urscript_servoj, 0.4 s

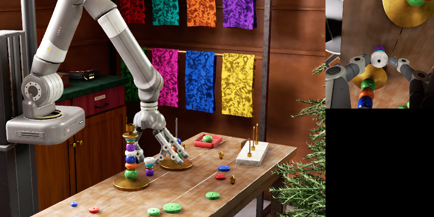R joints 6 18 5 129 -13 38 -3, 465 -11 68, 0 0 -100, 100 -9 0, 36, tips 0 -32 176, 30 124 158, 0 27 178, -30 120 161. Torso joints 734. Camera 934 -1740 669, -23 95 -23, 97 24 0
servoj([0.1109, 0.3198, 0.0932, 2.2533, -0.2251, 0.6573, -0.0585])
rq_move(196)
set_thumb([0.000, -0.032, 0.176])
set_index([0.030, 0.124, 0.158])
set_middle([0.000, 0.027, 0.178])
set_ring([-0.030, 0.120, 0.161])
set_torso([0.734])

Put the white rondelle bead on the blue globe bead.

servoj([0.1112, 0.2843, 0.0987, 2.2435, -0.2332, 0.7108, -0.0824])
rq_move(222)
set_thumb([0.000, -0.021, 0.173])
set_index([0.030, 0.109, 0.169])
set_middle([0.000, 0.012, 0.173])
set_ring([-0.030, 0.110, 0.169])
